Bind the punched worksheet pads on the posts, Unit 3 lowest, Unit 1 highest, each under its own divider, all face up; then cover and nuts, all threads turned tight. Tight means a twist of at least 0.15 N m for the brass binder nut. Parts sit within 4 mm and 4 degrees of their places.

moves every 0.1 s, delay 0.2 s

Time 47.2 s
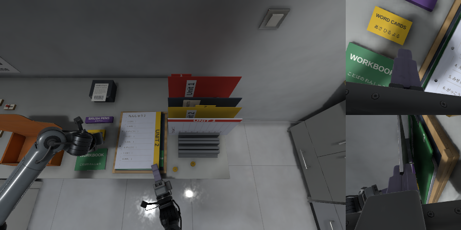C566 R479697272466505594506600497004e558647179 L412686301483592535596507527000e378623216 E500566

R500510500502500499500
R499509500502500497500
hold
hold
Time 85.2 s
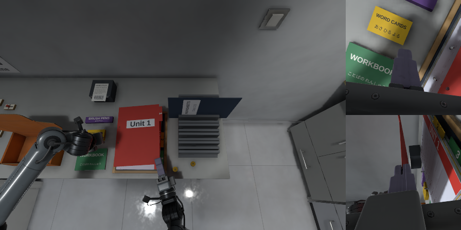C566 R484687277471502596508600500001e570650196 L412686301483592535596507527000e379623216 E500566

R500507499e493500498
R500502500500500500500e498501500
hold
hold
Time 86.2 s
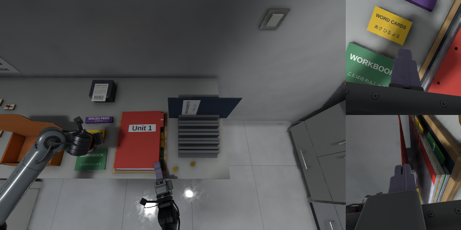C566 R483693274474506596506600496001e562650192 L412686301483592535596507527000e379623216 E500566

R500505500
R500506500
R500507500
R500507500501500500500
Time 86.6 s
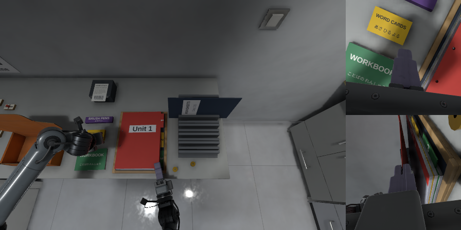C566 R483695274474506596506600496001e560650192 L412686301483592535596507527000e379623216 E500566

R499506500503500499500
R499505500504500497500
hold
hold
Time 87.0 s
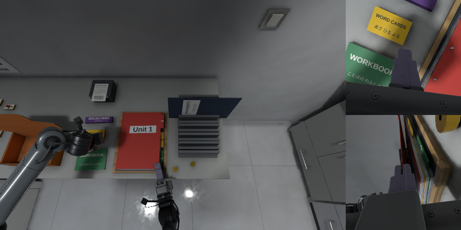C566 R483699274474504597507600498001e557650192 L413686301483592535596507527000e379623216 E500566

hold
hold
R500500499500500500510
R500500499500500500507
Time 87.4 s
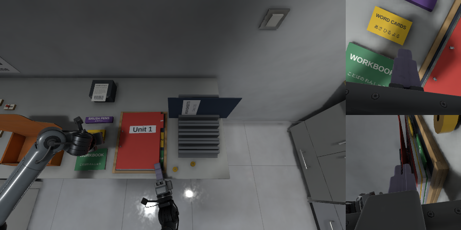C566 R483699274474502597509600500001e556650192 L412686301483592535596507527000e379623216 E500566

R500500500
hold
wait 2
R501500499
R506500497
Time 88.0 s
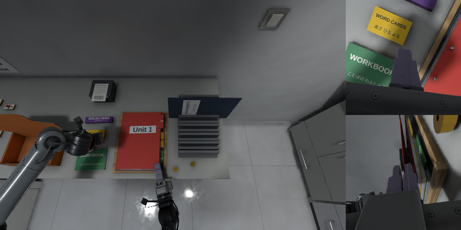C566 R483699274474502597509600500006e556650192 L412686301483592535596507527000e379623216 E500566

R511500494
R515500491
R517500490
R517500490
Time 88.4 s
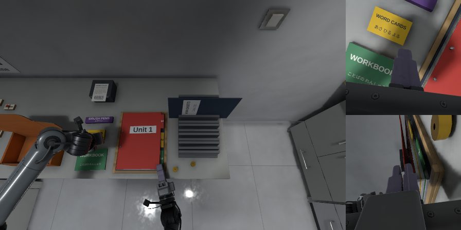C566 R486699272474503597509600500006e558650191 L412686301483592535596507527000e379623216 E500566

R517499490500500499500
R519493495502498497500e526499502
R523487502505495495505e537498510
R527481510508492493500e546496516
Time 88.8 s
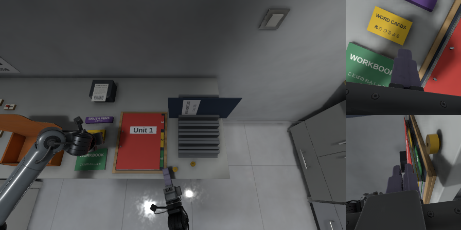C566 R494699268474503596510599500006e566649188 L412686301483592535596507527000e379623216 E500566

R528478514509490491509e551492521
R528478515510489490500e552488525
R528479516510489490503
R529480517510489490500
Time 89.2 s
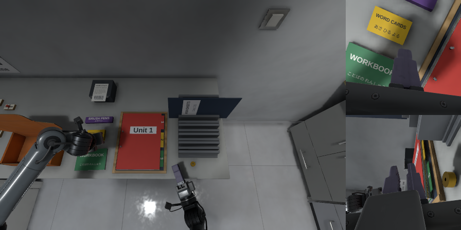C566 R505690272462495592521597514015e586647195 L412686301484592535596507527000e379623216 E500566

R529480517511489489500
R530480517511488489500
R531481517510488490500
R533482517510489490500
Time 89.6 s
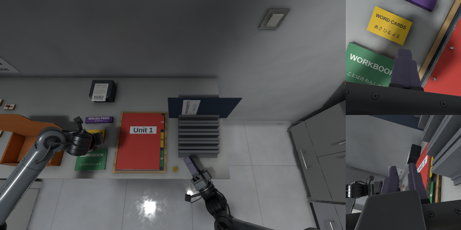C566 R518681280445489583533589533018e607639206 L412686301484592535596507527000e378623216 E500566

R534483516510489490500e532467520
R536484517510489490500
R539483518510489490500
R539484517510489489500
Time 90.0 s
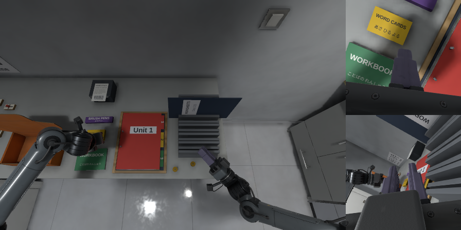C566 R533673287430487570538576552018e623625215 L412686301484592535596507527000e379623216 E500566

R539485518511489489500
R538485519511488490500
R536484519510488490500
R533483520510489490500
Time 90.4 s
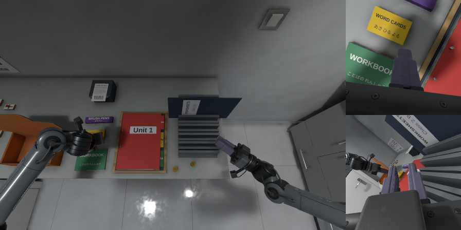C566 R548667294419489557539562568018e634610220 L413686301484592535596507527000e378623216 E500566

R531483521510489490500
R527483521510489490500
R523483522510489490500
R519482522510489490500
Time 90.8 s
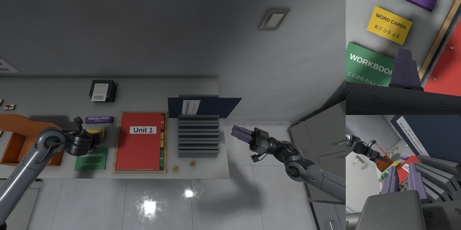C566 R564660303409495540534545583018e638600224 L412686301483592535596507527000e379623216 E500566

R516482523510488490500
R513481523510488489500
R510481524510489489500
R509481524510489490500
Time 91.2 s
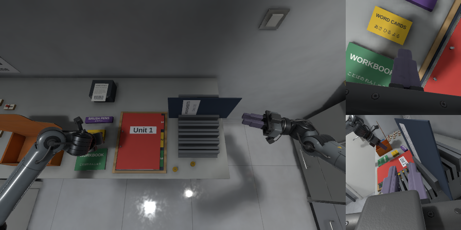C566 R573651314403506521522524595018e639592232 L412686301483592535596507527000e379623216 E500566

R506482523510488490500
R501484522509489491500
R497487519508491492500
R493492513505494495500
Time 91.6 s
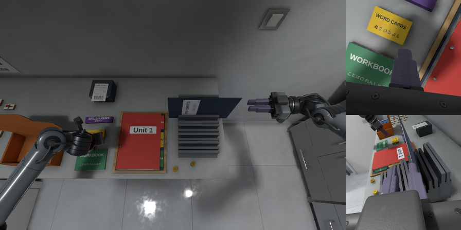C566 R577642325402519506507506600018e636583244 L412686301483592535596507527000e379623216 E500566

R492497507503497497500
R494500502
R498500500
hold
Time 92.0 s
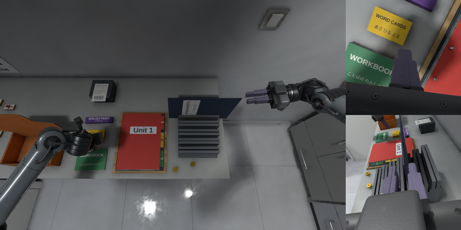C566 R574639330403526500500499600018e631578252 L412686301483592535596507527000e379623216 E500566

hold
R495501501
R489503501
R483505501
R481505500
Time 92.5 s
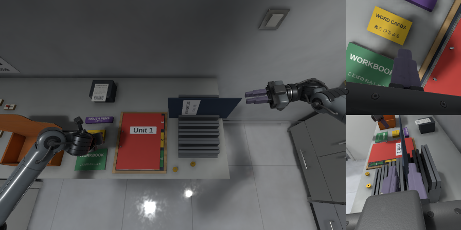C566 R573640330403526500500499600018e631578253 L413686301483592535596507527000e379623216 E500566

R484504500
R489503500
R494502500
hold
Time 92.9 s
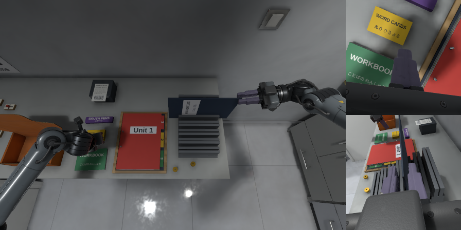C566 R566642330403526500500499600018e630579254 L412686301483592535596507527000e379623216 E500566

hold
R501499500500500500481
hold
R500500500
hold
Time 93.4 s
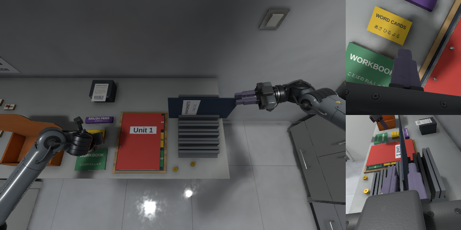C566 R564642330403526500500499600018e629579254 L412686301483592535596507527000e379623216 E500566

hold
hold
hold
hold
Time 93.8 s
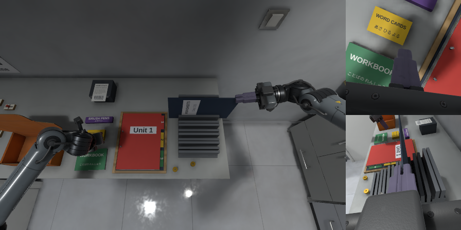C566 R564642330403526500500499600002e630579254 L412686301483592535596507527000e379623216 E500566

R500495500
R500488500
R500478500e505485497
R500471500
R500462500
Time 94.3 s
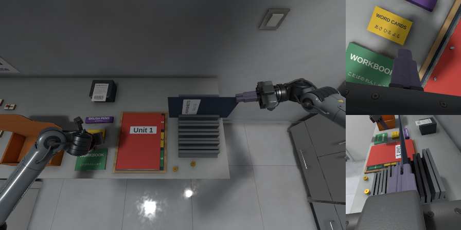C566 R564640330404526500500499600002e630577254 L412686301483592535596507527000e379623216 E500566

R498459499499501502500
R488472495495503506500
R477491492491506510500
R471507489489507512500
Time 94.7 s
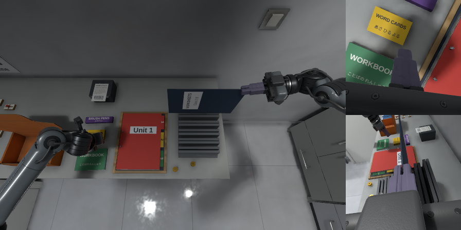C566 R564624330403526501501499600002e634569250 L413686301484592535596507527000e379623216 E500566

R470514489489508512500
R471518489488508512500
R471519489488508512500
R470521488489508512500
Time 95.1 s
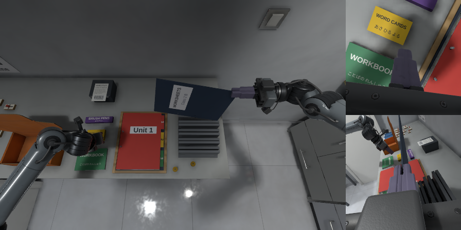C566 R554624326401513507509513599002e636578245 L412686301483592535596507527000e379623216 E500566

R470521487489508512500e493527498
R470522486488508513500e491528498
R471522486489508513500e489530498
R470522485489508512500e487531496
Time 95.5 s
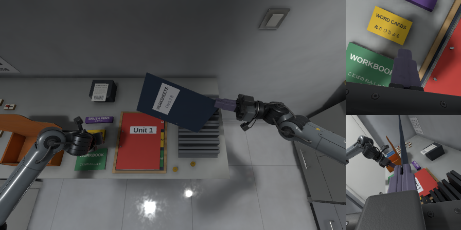C566 R539634320402496521518535592002e634590244 L412686301483592535596507527000e379623216 E500566

R470522484489508512500e486533494
R471522482489509512500e484534493
R471523480489509511500
R472522480490510511500
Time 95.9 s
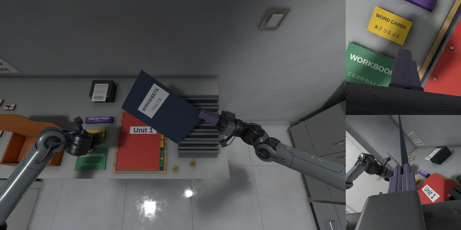C566 R526644314408483535521554581002e628605242 L412686301483592535596507527000e379623216 E500566

R473521480490510511500
R474521480489510510500
R476521480489510509500
R477520480489511509500
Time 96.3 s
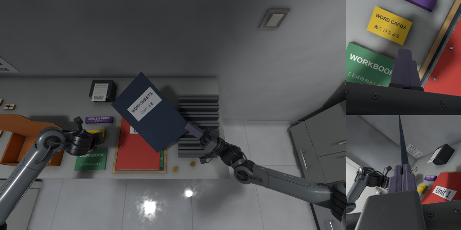C566 R513654305419476553523570567002e619620237 L412686301483592535596507527000e379623216 E500566

R478520480489511509500
R479520480488511509500
R480519480488510509500e468524478
R481520481489510508500e467521478
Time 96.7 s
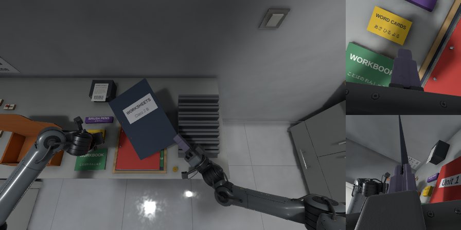C566 R503663296433477570523584549002e607634227 L412686301483592535596507527000e379623216 E500566

R481520482489511508500e465520475
R481521481488511508500
R482521481488511507500
R483522481488511507500
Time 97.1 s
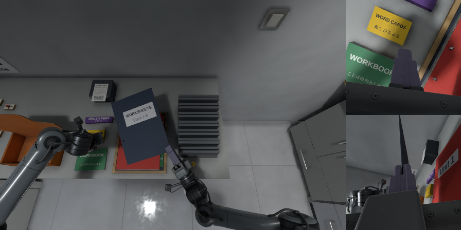C566 R495673287449485584519594529002e592644216 L413686301483592535596507527000e379623216 E500566

R483523481488511508500
R484524483490510507500
R487523486491508505500
R492519491494505504500
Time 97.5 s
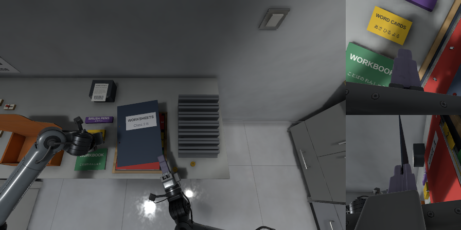C566 R488681280463496593513599510002e575650203 L412686301483592535596507527000e379623216 E500566

R497515495497503503500
R499508498
hold
hold
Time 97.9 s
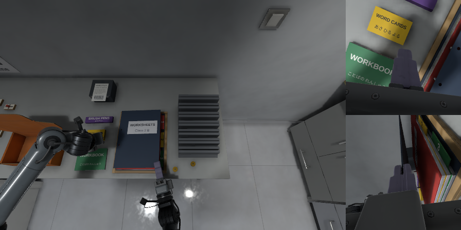C566 R483691275474505596506600496002e563650196 L412686301483592535596507527000e379623216 E500566

hold
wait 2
R500499501
hold
hold
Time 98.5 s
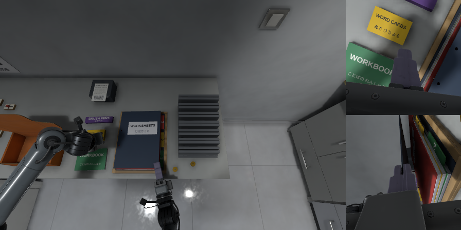C566 R483692274474506596506600496002e563650196 L412686301483592535596507527000e379623216 E500566

R500499500
Re500500504
hold
hold
R500502500
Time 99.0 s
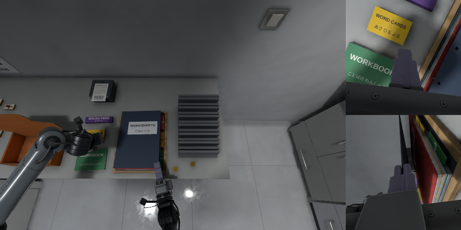C566 R483692274474506597506600496002e563650196 L412686301483592535596507527000e379623216 E500566

R500505499
R500505500
R500505500501500500500
R500506500
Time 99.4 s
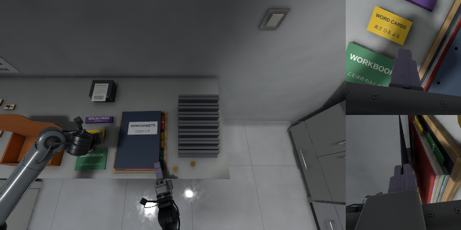C566 R483693274474506597506600496002e562650196 L412686301483592535596507527000e379623216 E500566

R500506500
R499508500501500501500
R499508500502500500500
R499505500503500498500
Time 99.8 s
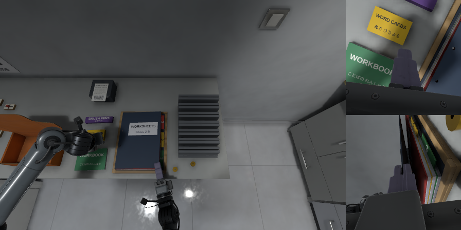C566 R483696274474505597506600496002e560650196 L412686301483592535596507527000e379623216 E500566

R500501500503500496500
R500500500
hold
R500500500500500499500
